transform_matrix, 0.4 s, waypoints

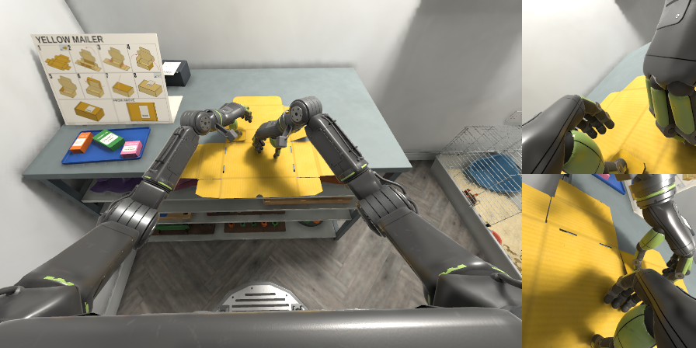R 567 -33 18, 3 -5 -100, 49 87 -3, 45, tips 15 16 124, 21 76 125, 4 77 125, -12 78 122, -28 80 110. L 676 50 40, 35 -26 -90, -73 53 -44, 44, tips 16 -19 124, 21 -77 125, 4 -78 125, -12 -78 122, -27 -80 110. Base. Head -1 54. Camera 94 -2 535, 59 -1 -81, -2 -100 0
right matrix: -0.871 0.491 0.027 0.567 0.490 0.871 -0.046 -0.033 -0.046 -0.027 -0.999 0.018; gripper: 0.045; thumb: 0.015 0.016 0.124; index: 0.021 0.076 0.125; middle: 0.004 0.077 0.125; ring: -0.012 0.078 0.122; little: -0.028 0.080 0.110
left matrix: -0.590 -0.727 0.351 0.676 -0.807 0.529 -0.262 0.050 0.004 -0.438 -0.899 0.040; gripper: 0.044; thumb: 0.016 -0.019 0.124; index: 0.021 -0.077 0.125; middle: 0.004 -0.078 0.125; ring: -0.012 -0.078 0.122; little: -0.027 -0.080 0.110
base: 0.000 0.000 0.000
head: -0.019 0.937

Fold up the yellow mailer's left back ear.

right matrix: -0.871 0.491 0.015 0.566 0.490 0.869 -0.066 -0.034 -0.046 -0.050 -0.998 0.009; gripper: 0.050; index: 0.021 0.085 0.127
left matrix: -0.573 -0.763 0.298 0.674 -0.820 0.531 -0.215 0.102 0.006 -0.368 -0.930 0.081; gripper: 0.046; thumb: 0.016 -0.017 0.124; index: 0.021 -0.077 0.126
